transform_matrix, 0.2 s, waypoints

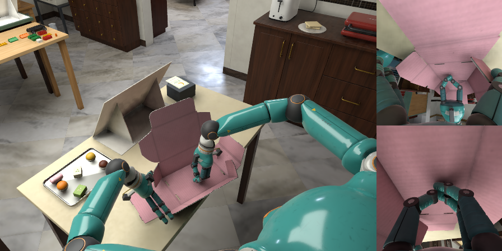R 537 7 17, -1 21 -98, -100 -5 0, 0, tips 0 2 141, 12 -3 142, -12 -1 144. L 517 171 38, -11 -55 -83, 98 -20 0, 126, tips 0 102 125, 12 -102 129, -12 -99 132. Base. Camera -60 413 897, 65 -40 -64, -51 -86 1
right matrix: 0.047 -0.999 -0.007 0.537 -0.976 -0.047 0.213 0.007 -0.213 -0.004 -0.977 0.017; gripper: 0.000; thumb: 0.000 0.002 0.141; index: 0.012 -0.003 0.142; middle: -0.012 -0.001 0.144
left matrix: 0.169 0.979 -0.110 0.517 0.809 -0.202 -0.552 0.171 -0.563 0.004 -0.826 0.038; gripper: 0.126; thumb: 0.000 0.102 0.125; index: 0.012 -0.102 0.129; middle: -0.012 -0.099 0.132
base: 0.000 0.000 0.000

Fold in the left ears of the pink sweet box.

right matrix: 0.033 -0.999 -0.016 0.538 -0.977 -0.035 0.208 0.006 -0.208 0.008 -0.978 0.012; thumb: 0.000 0.022 0.126; index: 0.012 -0.019 0.133; middle: -0.012 -0.019 0.133
left matrix: 0.041 0.999 0.006 0.511 0.841 -0.031 -0.540 0.156 -0.540 0.028 -0.841 0.034; gripper: 0.125; thumb: 0.000 0.111 0.117; middle: -0.012 -0.103 0.128
